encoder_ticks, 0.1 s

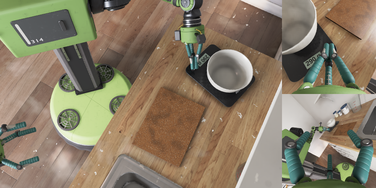R joints 26 32 -4 110 -61 81 -42, 419 -93 246, -6 100 -7, 99 5 -13, 102. L joints -47 13 67 131 -95 70 -12, 252 454 47, 77 -10 -63, 20 -90 39, 2. Torso joints 773. Camera 646 141 996, -34 9 -94, 27 96 0
2344,2417,1998,3294,1353,2971,1568,102,1508,2196,2813,3536,966,2840,1911,2,773

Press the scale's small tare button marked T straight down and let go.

2344,2417,1998,3294,1353,2971,1568,102,1512,2190,2803,3528,960,2835,1899,0,773
